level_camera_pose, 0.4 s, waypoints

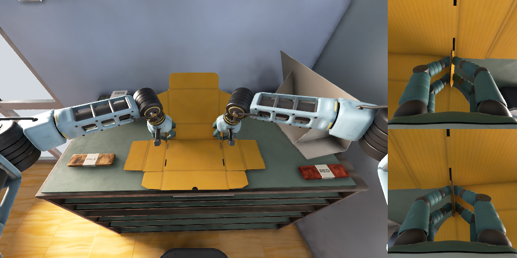R 117 488 416, -7 95 29, -100 -7 1, 0, tips 19 -7 130, 19 6 130, -19 7 130, -19 -6 128. L -114 488 415, 7 95 30, -100 8 -1, 0, tips 19 6 130, 19 -7 130, -19 -7 131, -19 6 129. Base. Head 0 48. Camera 1363, 0 74 67, 100 0 0
R529622354493595529400493501000t500500500i500500500m500500500r500500500 L471622354507595530400508499000t500500500i500500500m500500500r500500500 B500500500 E500500

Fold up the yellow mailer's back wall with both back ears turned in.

R524624359486596522411478539000t500512495i500475484m501480490r501519490 L476624359514596523411522460000t500485493i500521488m500523487r500479489 B500499500
